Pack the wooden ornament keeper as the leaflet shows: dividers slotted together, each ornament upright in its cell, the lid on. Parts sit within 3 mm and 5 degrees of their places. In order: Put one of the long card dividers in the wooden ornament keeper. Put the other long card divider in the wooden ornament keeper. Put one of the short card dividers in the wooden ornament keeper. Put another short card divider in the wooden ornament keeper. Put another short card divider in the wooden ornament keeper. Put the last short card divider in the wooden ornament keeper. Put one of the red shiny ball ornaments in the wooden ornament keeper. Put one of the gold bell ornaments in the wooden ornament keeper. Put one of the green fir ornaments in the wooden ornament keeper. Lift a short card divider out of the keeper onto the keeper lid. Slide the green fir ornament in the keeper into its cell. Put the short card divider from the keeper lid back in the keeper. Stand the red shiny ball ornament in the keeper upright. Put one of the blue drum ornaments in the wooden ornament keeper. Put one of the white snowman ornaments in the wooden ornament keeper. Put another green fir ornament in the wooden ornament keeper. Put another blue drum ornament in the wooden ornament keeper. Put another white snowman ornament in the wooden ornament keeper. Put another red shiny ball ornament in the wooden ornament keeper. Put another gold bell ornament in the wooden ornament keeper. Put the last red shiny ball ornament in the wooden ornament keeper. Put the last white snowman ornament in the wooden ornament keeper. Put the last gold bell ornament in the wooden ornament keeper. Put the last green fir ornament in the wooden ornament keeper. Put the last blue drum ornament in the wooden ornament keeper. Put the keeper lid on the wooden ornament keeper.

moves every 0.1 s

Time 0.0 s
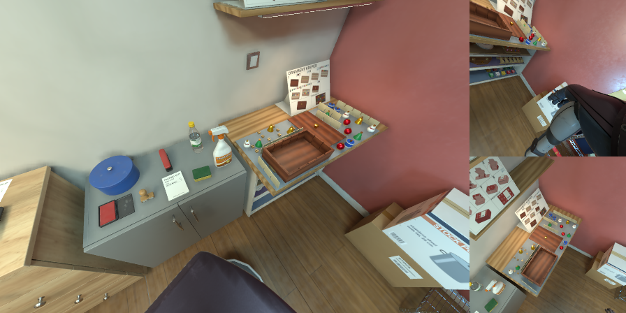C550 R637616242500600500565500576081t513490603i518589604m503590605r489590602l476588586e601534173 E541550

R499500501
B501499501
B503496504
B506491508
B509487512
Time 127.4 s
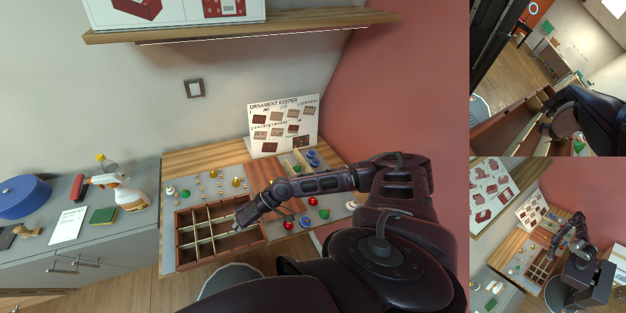C550 R506639288478597496415479451016t512525604i520553605m505554606r492533556l482533550e592571296 E480550

B499441538
B499442537
B498442537
B498445535
R498499499 B498447534
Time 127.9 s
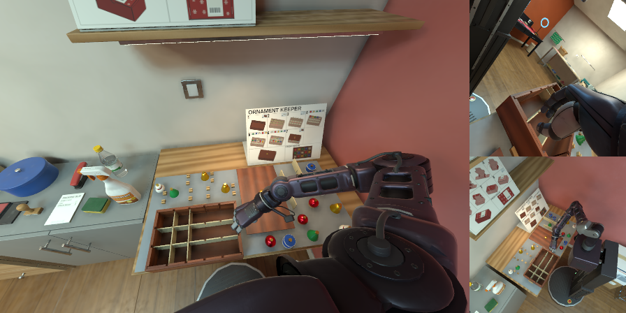C550 R505639288478597496415479451016t512525604i520553605m505554606r492533556l482533550e589571294 E480550

B498451531
B498456528
B499462524
B499467521
B499475516
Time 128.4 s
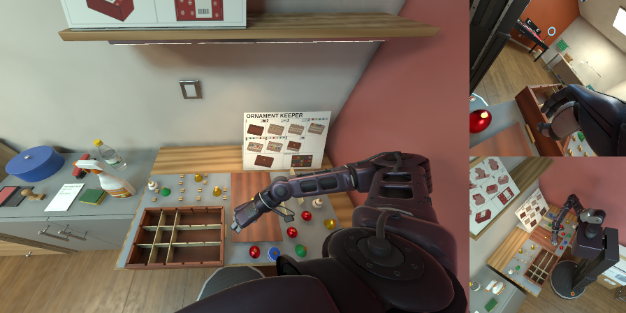C550 R505639288478597496415479451016t512525604i520553605m505554606r492533556l482533550e590571295 E480550

B499483511
B499490506
hold
hold
hold
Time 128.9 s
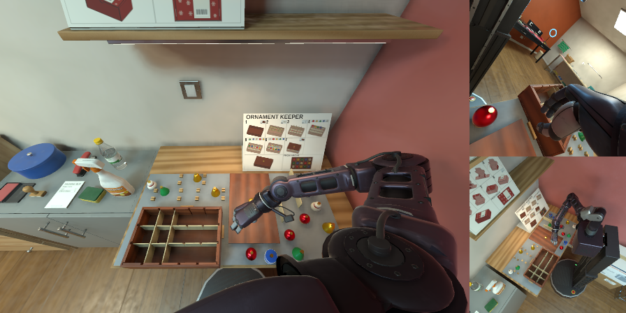C550 R505639288478597496415479451016t512525604i520553605m505554606r492533556l482533550e591571296 E480550

hold
hold
R507500505500502499500
R514500512500505498500
R527499523499509497500
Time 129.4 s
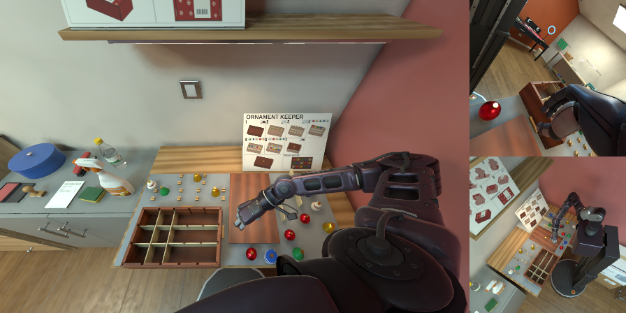C550 R509639291479598497413480455016t512525604i520553605m505554606r492533556l482533550e593570294 E480550

R537499531499512497500
R546500538499514496500
R549501540499515495500
R550500541499516495500
R549500541499516495500
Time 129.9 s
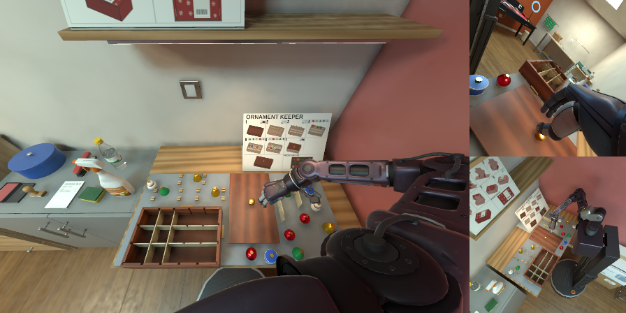C550 R533639311486599499403486479016t512525604i520553605m505554606r492533556l482533550e602561285 E480550

R543502537499516495500
R536506532499515495500
R526514522499509496500
R517521514
R508523507
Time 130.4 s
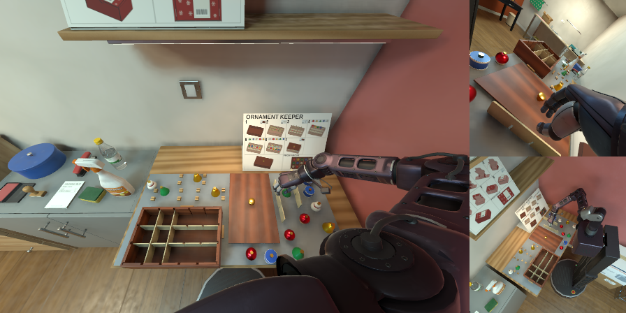C550 R548644323491600499401491496016t512525604i520553605m505554606r492533556l482533550e602561285 E480550

R502520503
R500512500
hold
hold
hold
hold
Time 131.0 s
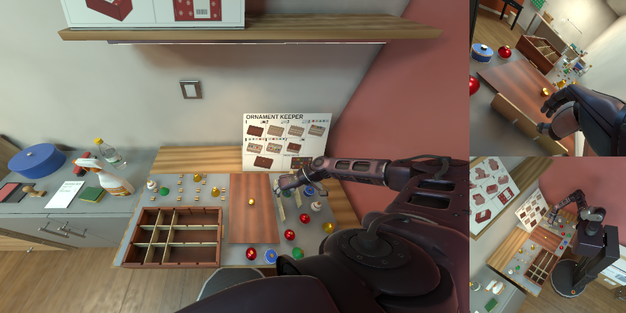C550 R549650324491600499400491495016t512525604i520553605m505554606r492533556l482533550e601564286 E480550

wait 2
R499506500501501500500
R499512500
R498515500e495507505
R498514499e494507507
R499512499
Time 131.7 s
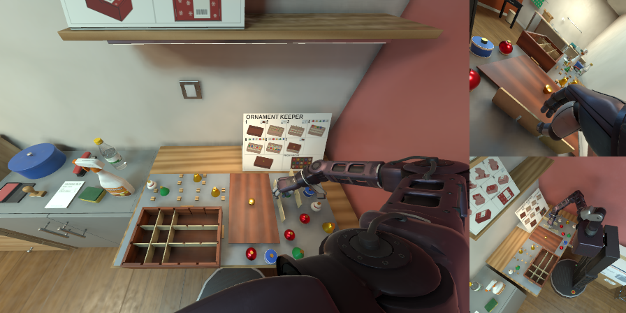C550 R549655324491600500400491496016t512525604i520553605m505554606r492533556l482533550e599567288 E480550

R499512499
R499511499
R499509500
R499505500
hold
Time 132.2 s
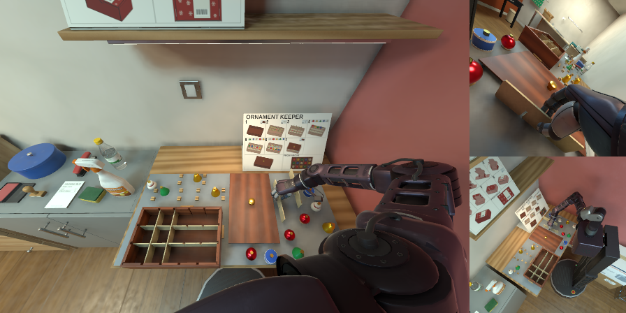C550 R549660324491600500400491496016t512525604i520553605m505554606r492533556l482533550e597570289 E480550

hold
hold
Rt500505500i500496500m500494499
hold
Rt500505500i500495500m500495500
Rt500504500i500495500m500496500
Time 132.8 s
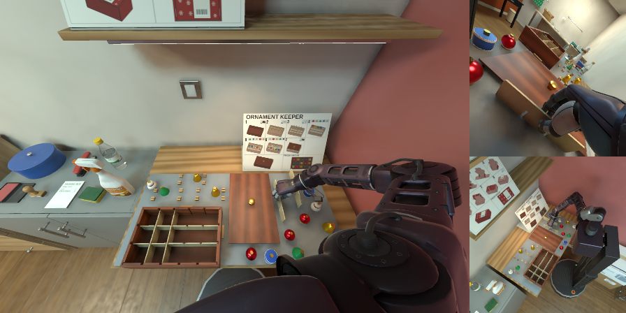C550 R549660324491600500400491496007t512530604i520549605m505548605r492533556l482533550e597570289 E480550

Rt500504500i500495500m500496500
Rt500504500i500495500m500495500
Rt500501500m500499500
Rt502516494i498493497m499494496r500500499
Rt504530483i496487493m499487491r500500497l501500498
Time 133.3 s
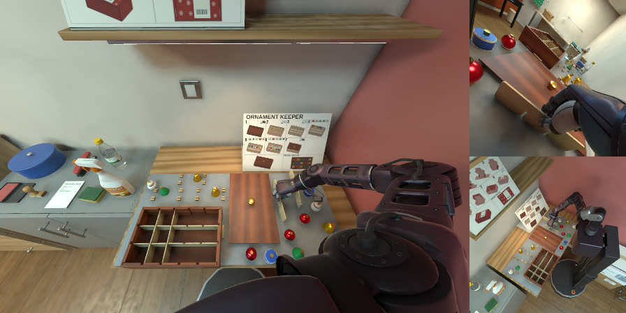C550 R549660324491600500400491496000t512533604i520544605m505544605r492533555l482533549e597570289 E480550

Rt507538474i495483489m498482487
Rt506536476i495482490r500500497
Ri495481489m499482488l501500498
Rr500500498
Ri495480489r500500498l500500498
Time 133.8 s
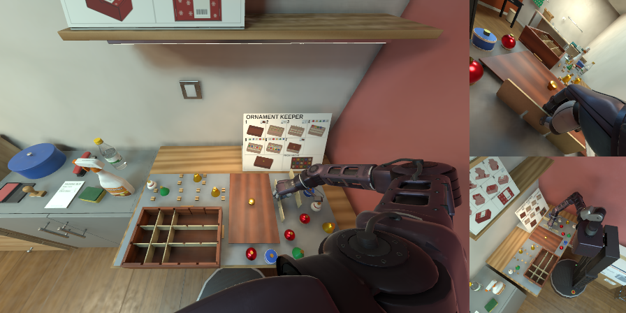C550 R549660324491600500400491496000t513535603i520545605m505544605r492533551l483533546e597570289 E480550

hold
R499498500r500500498l500500498
R499491500
R499480499
R497466498
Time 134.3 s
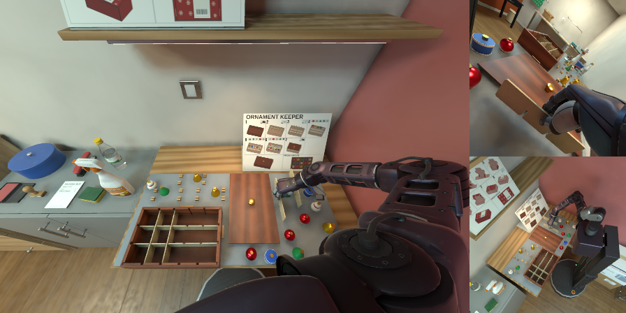C550 R549655324491600500400491496000t513535603i520544605m505544605r492533549l482533544e598568288 E480550

R492457497r500501499l500501499
R481457493
R468465487
R453477482
R443490478499501500500m498481488r500501499l500501500
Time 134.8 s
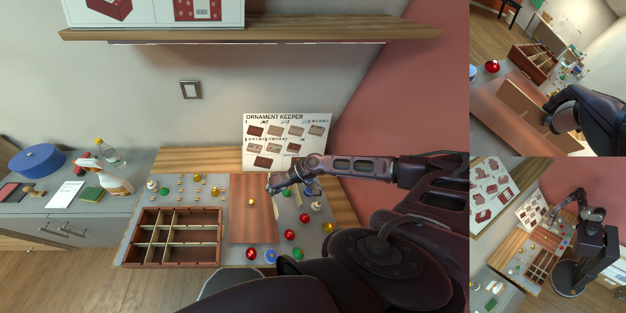C550 R534639318492600500400492496000t513535603i520544605m505544605r492534548l482534543e602559285 E480550

R436497475
R436499475e480516525
R437499474500501501500
R437499474t506534477r499501499l500501499
R436499474
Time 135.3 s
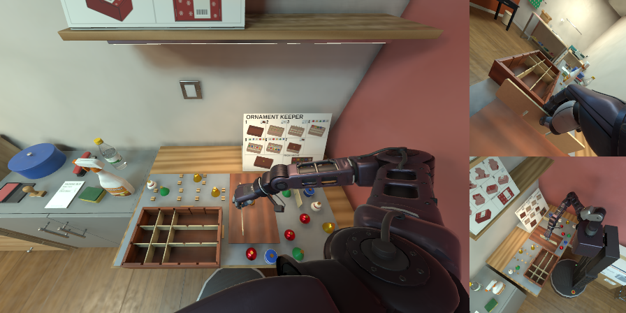C550 R506638307491600500400491497000t512535603i520544605m505544605r492535547l482535543e591569297 E480550

R436499475
R436500475500501501500
R436500475
R437499475
R439499475501501500500
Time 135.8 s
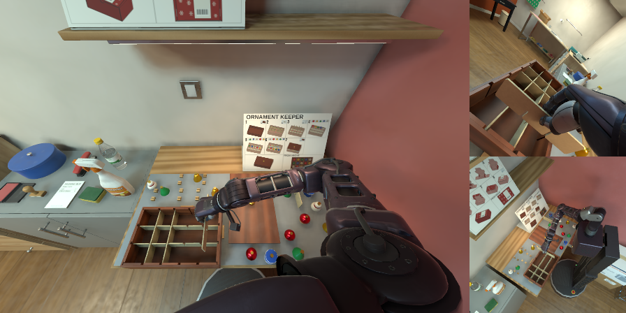C550 R474638294491600499400491498000t513535603i520544605m505544605r491536547l481536542e567589306 E480550

R444500477
R452500480500501501500e451520500
R468504486500501501500e467513498
R482507492
R493506497
